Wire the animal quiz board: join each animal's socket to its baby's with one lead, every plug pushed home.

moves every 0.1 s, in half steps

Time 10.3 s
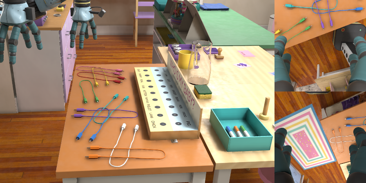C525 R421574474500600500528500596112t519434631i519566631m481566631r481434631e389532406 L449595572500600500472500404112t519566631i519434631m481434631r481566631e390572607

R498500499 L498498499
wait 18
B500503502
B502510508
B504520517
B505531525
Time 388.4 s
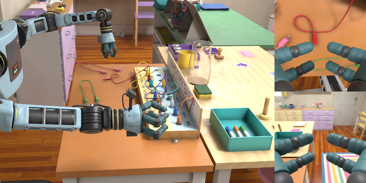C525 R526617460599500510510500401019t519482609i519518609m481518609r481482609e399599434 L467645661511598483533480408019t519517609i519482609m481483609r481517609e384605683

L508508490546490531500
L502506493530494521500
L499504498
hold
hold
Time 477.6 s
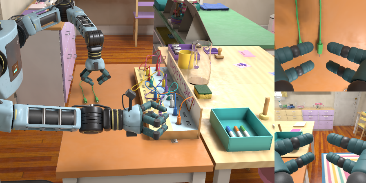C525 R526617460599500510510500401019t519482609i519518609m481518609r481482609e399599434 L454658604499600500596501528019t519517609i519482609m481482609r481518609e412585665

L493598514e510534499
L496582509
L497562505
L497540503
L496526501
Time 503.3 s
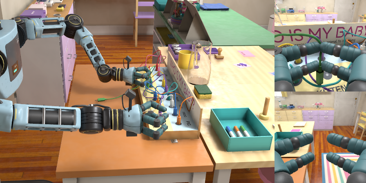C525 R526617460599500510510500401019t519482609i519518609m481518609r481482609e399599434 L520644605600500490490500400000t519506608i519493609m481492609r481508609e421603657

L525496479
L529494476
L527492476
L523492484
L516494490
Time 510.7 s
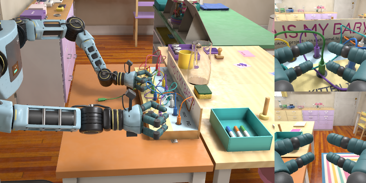C525 R526617460599500510510500401019t519482609i519518609m481518609r481482609e399600434 L521648601600500490490500400020t519518609i519482609m481480609r481518609e423605654

L466484534m500502500
L466470536m500502500
L466454534
L462432527
L461418519
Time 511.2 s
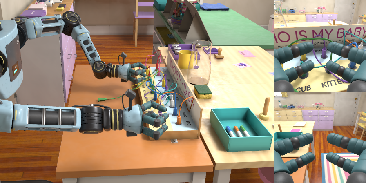C525 R526617460599500510510500401019t519482609i519518609m481518609r481482609e399600434 L513640608600500490490500400020t519518609i519482609m481482609r481518609e417600663

L470434510
L483460505
L492486502
hold
hold
hold
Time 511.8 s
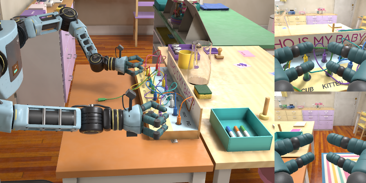C525 R526617460599500510510500401019t519482609i519518609m481518609r481482609e399600434 L510633609600500490490500400020t519518609i519482609m481482609r481518609e413596667

L497498503491514505500
L497496503482528511500
L490494503472544520500
L482494503470552527500
L471496499470556535500
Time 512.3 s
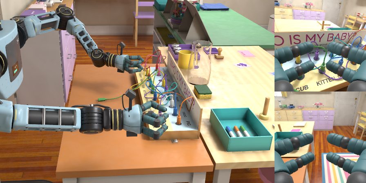C525 R526617460599500510510500401019t519482609i519518609m481518609r481482609e399600434 L510633608595506471472486405020t519518609i519482609m481482609r481518609e407596672

L462496498473554540500
L451498494480550549500
L442498493485546554500
L433496491491542560500e464508520
L430494486496538563500
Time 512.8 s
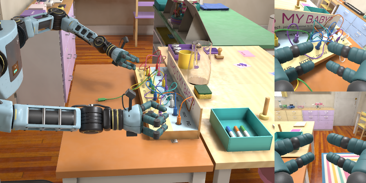C525 R526617460599500510510500401019t519482609i519518609m481518609r481482609e399600434 L500633606574528439451460423020t519518609i519482609m481482609r481518609e396599679

L427494484503530567500
L429494482510522570500
L428494480519514572500
L431494481525508572500
L431494481533498570500
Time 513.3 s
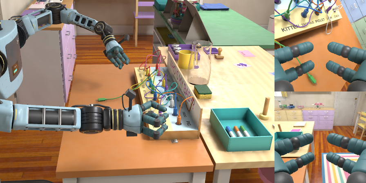C525 R526617460599500510510500401019t519482609i519518609m481518609r481482609e399600434 L485633602543560433463444426020t519518609i519482609m481482609r481518609e396591678

L433492483538492564500
L435492480543484559500e536420455
L439494481546478556500
L445500481551472551500
L454506483554466546500
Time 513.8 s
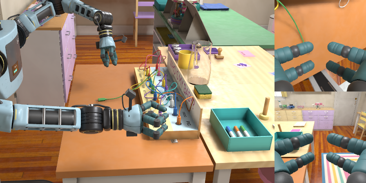C525 R526617460599500510510500401019t519482609i519518609m481518609r481482609e399600434 L472633599517589457494458410020t519518609i519482609m481482609r481518609e403576670

L463514487555462537500
L472526489554460531500
L481556493548464525500e555462411
L490578494540470518500
L496568499527480509500
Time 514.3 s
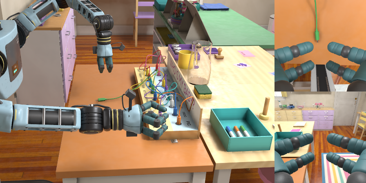C525 R526617460599500510510500401019t519482609i519518609m481518609r481482609e399599434 L467641597502600494524494403020t519518609i519482609m481482609r481518609e413566653

L496540501
hold
hold
L498500501500500500500
hold
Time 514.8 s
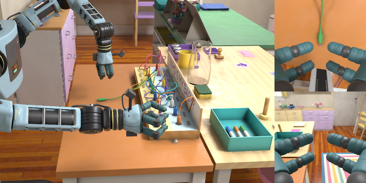C525 R526617460599500510510500401019t519482609i519518609m481518609r481482609e399599434 L466646597500600500529500404020t519518609i519482609m481482609r481518609e416566649

hold
hold
L497498503
L499504502
L507532504499504498500
L516564506501506498500e525546502
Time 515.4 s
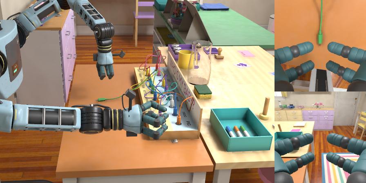C525 R526617460599500510510500401019t519482609i519518609m481518609r481482609e399599434 L467647597500600500528500404020t519518609i519482609m481482609r481518609e416566649

L520588507501508496500
L523598508501508496500
L518600506500508494500e531566500
L512598505500508494500e529566499
L507582504
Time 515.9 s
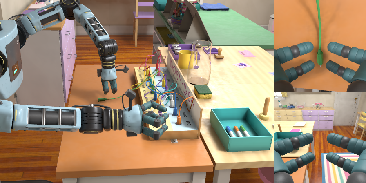C525 R526617460599500510510500401019t519482609i519518609m481518609r481482609e399600434 L471666598503600501523501403020t519518609i519482609m481482609r481518609e423579649

L503562503
L501540502
L498526501
hold
hold
